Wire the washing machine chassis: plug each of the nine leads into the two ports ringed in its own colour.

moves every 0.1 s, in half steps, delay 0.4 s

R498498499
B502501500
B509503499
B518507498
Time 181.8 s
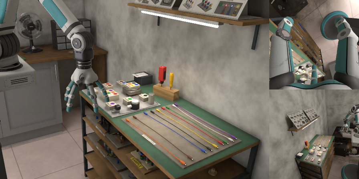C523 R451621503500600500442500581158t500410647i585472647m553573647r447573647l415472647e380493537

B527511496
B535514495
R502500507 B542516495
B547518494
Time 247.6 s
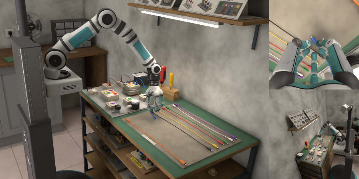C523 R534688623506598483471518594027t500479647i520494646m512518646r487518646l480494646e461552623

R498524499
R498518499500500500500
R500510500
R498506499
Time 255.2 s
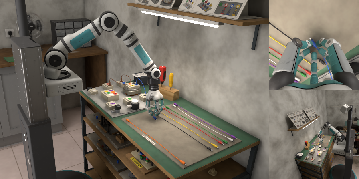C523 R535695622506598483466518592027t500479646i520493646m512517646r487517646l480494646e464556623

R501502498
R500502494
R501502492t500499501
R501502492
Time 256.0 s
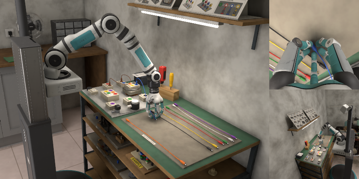C523 R535699622507598483466519592026t500480646i520493646m512517646r487517646l480494646e466559623

Rt500497501
Rt500498501
R499500497t500499500i497501500m498497500r502497500l503501500
R499500496i496502500l504501500
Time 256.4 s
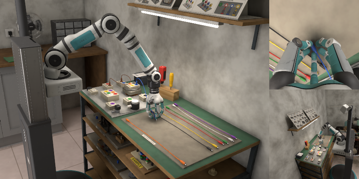C523 R535699621507598483466519592026t500479646i520493646m512517646r487517646l480494646e466559622

R500500494r503497500
R500500494i496502500m497496500r503496500l504501500
R500498494i496501500l504501500
R499496496i496501500m497496500r503496500l504501500
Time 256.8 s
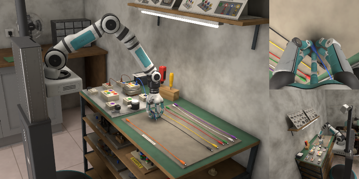C523 R535699621507598483466519592025t500478646i519493646m512516646r488516646l481494646e466559622

R499494496i495501500m500501500r500500499l504502500
R499492497i495502500r500501500l504502500
R498490499i495502500l505502500
R498490499t500509496i487504492m491487492r509488493l513504492
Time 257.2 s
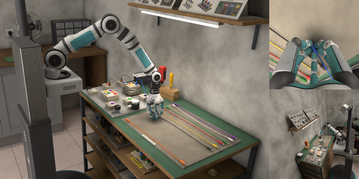C523 R535699620507598483466518592020t500478646i515495647m510513647r490513647l486495646e467559622

R498484499t500522487i470509475m480472477r519473477l530509475
R498476499t500531477i459513455m474464458r526464458l541513455
R498462499i459515453m474466458r526467458l541516453
R498454499t500520485i460515455m475469460r525469460l540516455
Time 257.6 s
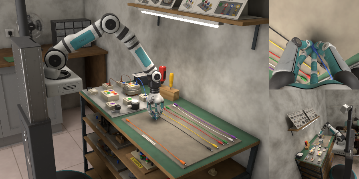C523 R535698620507598483466518592021t500478646i512497648m510514647r490514647l488497648e466558622

R498462499
Rt500518486
hold
hold
